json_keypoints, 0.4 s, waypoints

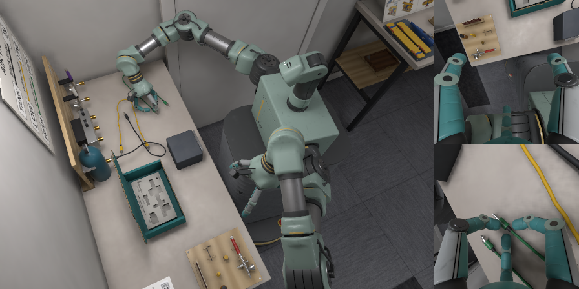R 475 -328 7, -26 48 -84, 41 -73 -55, 23, tips 0 -19 133, 17 9 132, -17 9 132. L 246 228 332, 17 1 -99, 44 -90 7, 142, tips 0 82 147, 71 -41 147, -71 -41 147. Base. Camera 474 484 1166, -17 -44 -88, -96 26 6
{"right": {"points": [506.8, -385.9, 107.3, 466.6, -312.4, 18.8, 484.1, -343.6, -4.7], "thumb": [0.0, -19.4, 132.5], "index": [17.0, 9.4, 132.5], "middle": [-16.9, 9.1, 131.9]}, "left": {"points": [226.1, 226.8, 450.6, 282.0, 155.0, 338.0, 210.6, 300.1, 326.7], "thumb": [0.0, 82.0, 146.6], "index": [71.1, -41.0, 146.5], "middle": [-71.1, -41.0, 146.5]}, "base": [0.0, 0.0, 0.000]}

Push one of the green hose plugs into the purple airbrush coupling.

{"right": {"points": [507.3, -385.3, 103.8, 468.9, -315.3, 12.7, 482.4, -339.4, -5.5], "thumb": [0.0, -14.4, 132.6], "index": [13.0, 7.3, 132.5], "middle": [-13.0, 7.0, 132.4]}, "left": {"points": [226.5, 226.6, 450.5, 282.4, 154.9, 337.9, 211.1, 300.0, 326.6]}, "base": [-0.1, 0.0, 0.000]}
